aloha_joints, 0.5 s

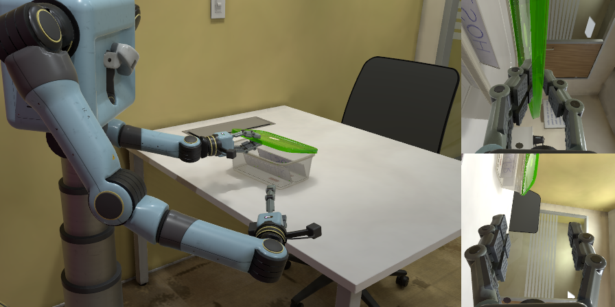R joints 26 4 52 96 -93 155, 499 -54 134, 0 100 5, -21 -5 98, 68. L joints -23 7 108 82 34 13, 420 391 143, 86 52 3, -1 -4 100, 6. Torso joints 435. Camera 529 -1101 647, -12 93 -35, 99 14 2
[-0.399, 0.114, 1.891, 1.438, 0.599, 0.231, 0.05, 0.462, 0.075, 0.915, 1.677, -1.629, 2.701, 0.65, 0.435]

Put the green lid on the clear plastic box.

[-0.414, 0.086, 1.889, 1.384, 0.595, 0.263, 0.33, 0.462, 0.075, 0.914, 1.678, -1.630, 2.701, 0.65, 0.435]
